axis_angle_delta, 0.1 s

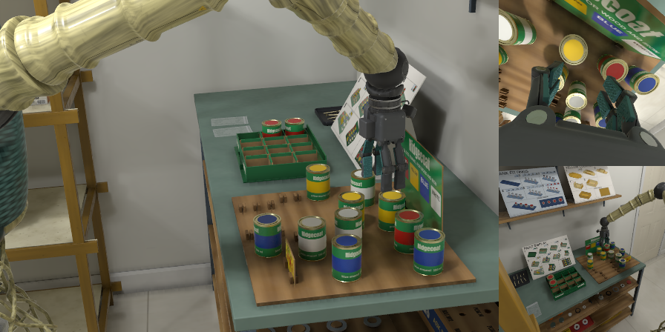R 761 -500 999, 0 0 -100, -33 -94 0, 71. Base. Camera -255 -1405 1574, 55 74 -37, 79 -61 -5

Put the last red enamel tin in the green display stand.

position: -1.3 -4.5 -0.7; rotation: 0.02 0.01 -1.00 2.5
base: 0.0 0.0 0.0
